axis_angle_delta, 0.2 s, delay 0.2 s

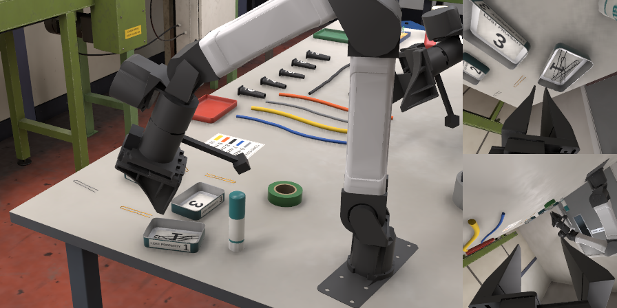R 231 -94 946, 33 90 -27, -85 41 34, 75. L 365 430 900, 37 15 -91, -59 80 -11, 17. Camera -267 1036 1413, 57 -70 -44, -77 -64 1

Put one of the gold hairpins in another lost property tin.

right position: 0.0 0.0 0.0
left position: 5.5 0.0 0.4; rotation: 0.07 0.48 -0.88 17.1
